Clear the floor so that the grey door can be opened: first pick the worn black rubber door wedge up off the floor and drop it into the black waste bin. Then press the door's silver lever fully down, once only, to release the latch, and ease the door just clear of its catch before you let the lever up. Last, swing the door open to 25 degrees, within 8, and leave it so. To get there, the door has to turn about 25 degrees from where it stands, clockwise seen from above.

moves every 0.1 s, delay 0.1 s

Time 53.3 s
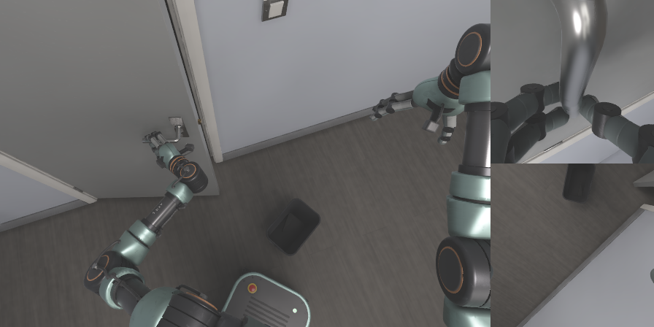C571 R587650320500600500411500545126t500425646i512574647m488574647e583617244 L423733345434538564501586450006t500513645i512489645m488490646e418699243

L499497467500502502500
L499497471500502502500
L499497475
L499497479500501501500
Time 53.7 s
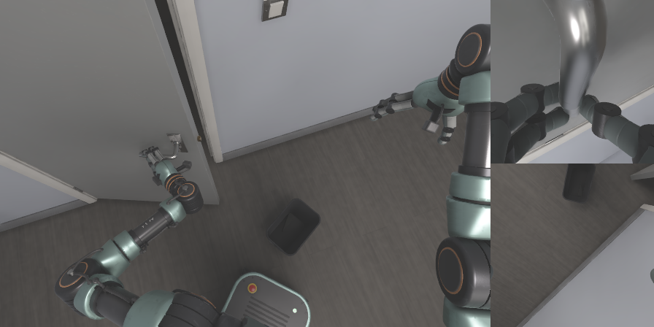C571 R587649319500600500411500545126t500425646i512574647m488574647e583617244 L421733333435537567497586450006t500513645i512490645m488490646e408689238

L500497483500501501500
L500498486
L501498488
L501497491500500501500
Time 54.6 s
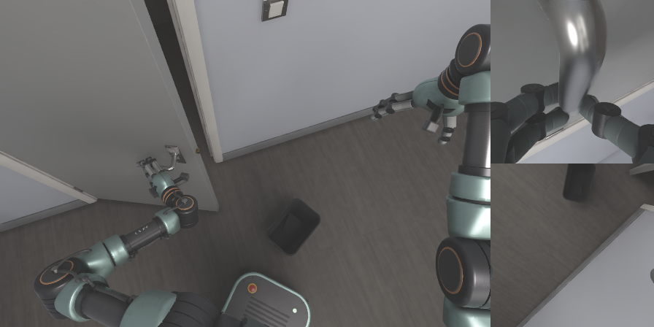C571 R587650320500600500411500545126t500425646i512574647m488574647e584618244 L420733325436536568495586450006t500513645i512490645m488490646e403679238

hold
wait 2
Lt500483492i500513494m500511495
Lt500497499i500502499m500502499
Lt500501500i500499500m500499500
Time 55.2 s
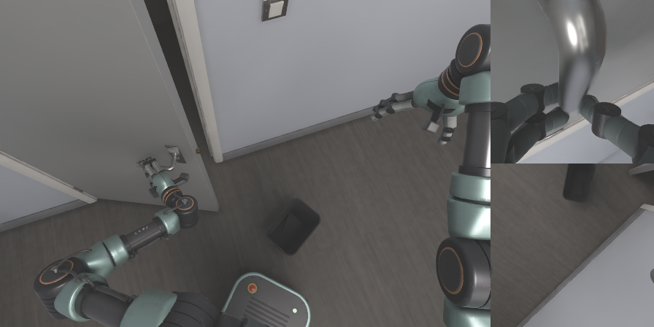C571 R587650319500600500411500545126t500425646i512574647m488574647e584617244 L420733325436536568495586450006t500513645i512489645m488490646e402679238

Lt500502500i500498500m500497500
Lt500503500i500497500m500496500
Lt500506499i500494500m500492500
Lt500516500i500485501m500484501
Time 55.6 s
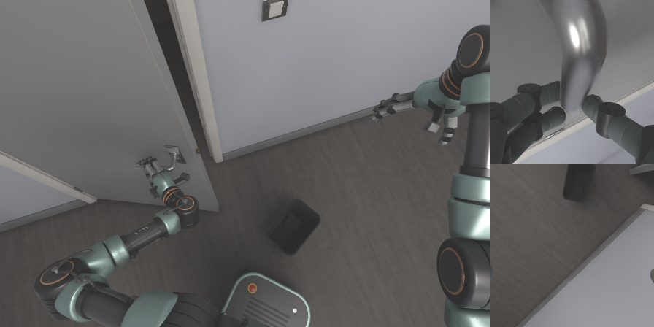C571 R587650319500600500411500545126t500425646i512574647m488574647e584617244 L421732325436536568495586450013t500517645i512486646m488487646e403679238

Lt500516500i500483501m500483501
Lt500511500
Lm500493500
Lt500501500
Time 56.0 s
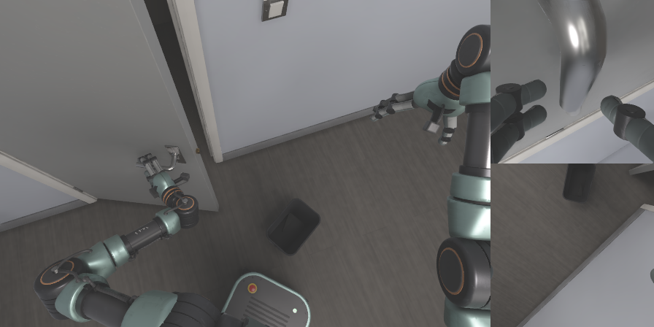C571 R587650319500600500411500545126t500425646i512574647m488574647e583618244 L420732325436536568495586450045t500533645i512470647m488470647e403679238

hold
L500498498t500506500i500493500m500493500
L501497495t500508500i500491500m500492500
L501496491
L500496485i500496500m500496500
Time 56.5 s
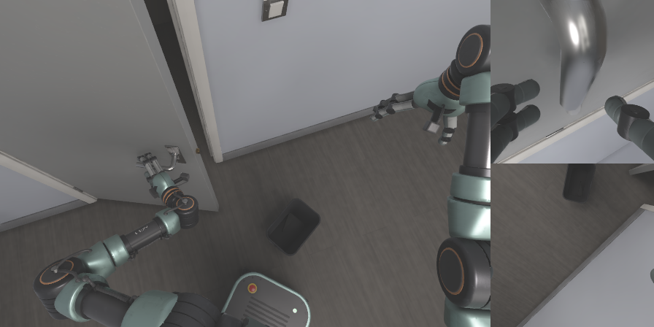C571 R587650319500600500411500545126t500425646i512574647m488574647e583618244 L420732324436536568495586450056t500537645i512464647m488464647e402678239

L498497478
L497499472
L497502467
L497506464
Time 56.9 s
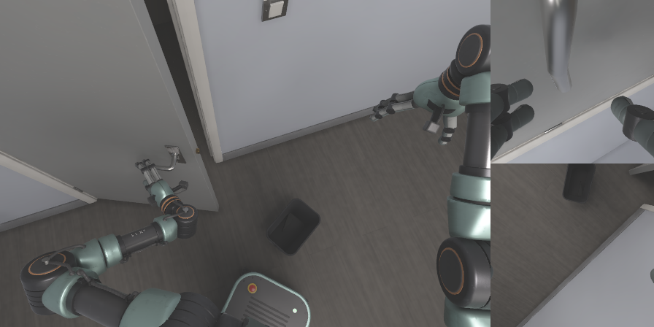C571 R587650319500600500411500545126t500425646i512574647m488574647e583618244 L420732317436535568495586450063t500541645i512460647m488461647e399669242

L497509464
L497509466
L497508471
L498505480
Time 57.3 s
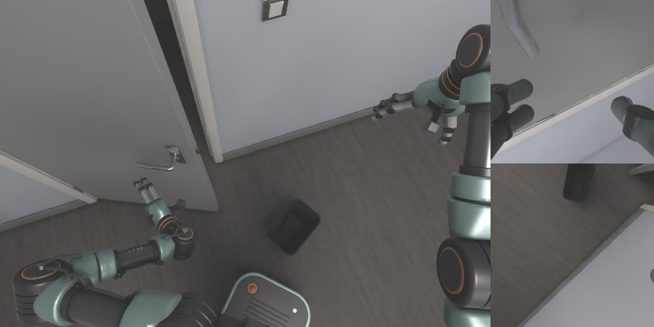C571 R587650319500600500411500545126t500425646i512574647m488574647e583618244 L418735303436536568495586450063t500541645i512460647m488460647e398668236

L499503488
hold
L501500498
hold
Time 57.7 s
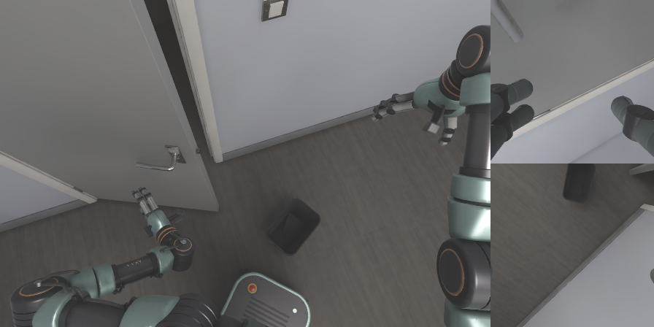C571 R587650319500600500411500545126t500425646i512574647m488574647e583618244 L418737298436536568495586450063t500541645i512460647m488460647e397670230

L500499498
hold
hold
hold
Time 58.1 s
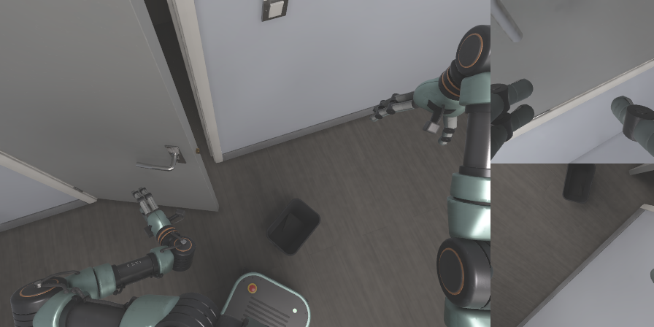C571 R587650319500600500411500545126t500425646i512574647m488574647e583618244 L418737298436536568495586450063t500541645i512460647m488460647e397670229

hold
hold
hold
hold
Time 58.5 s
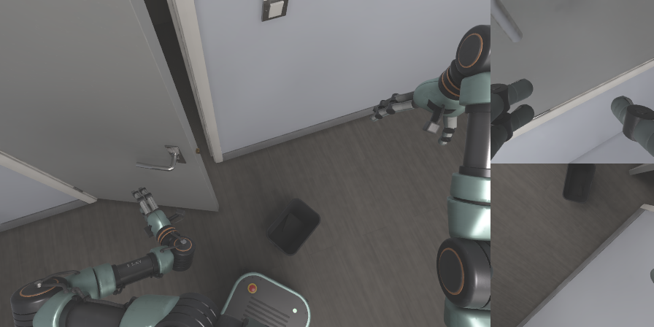C571 R587650319500600500411500545126t500425646i512574647m488574647e583618244 L418737298436536568495586450063t500541645i512460647m488460647e397670229

hold
hold
hold
hold
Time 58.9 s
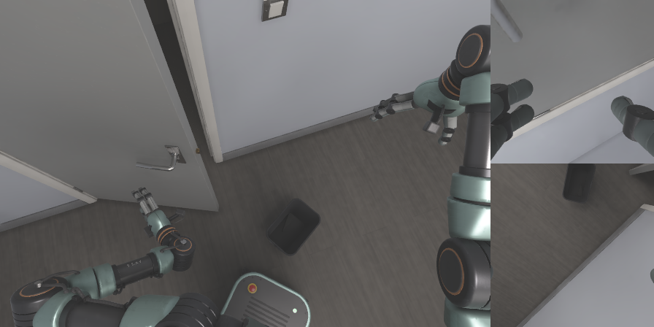C571 R587650319500600500411500545126t500425646i512574647m488574647e583618244 L418737298436536568495586450063t500541645i512460647m488460647e397670229

done
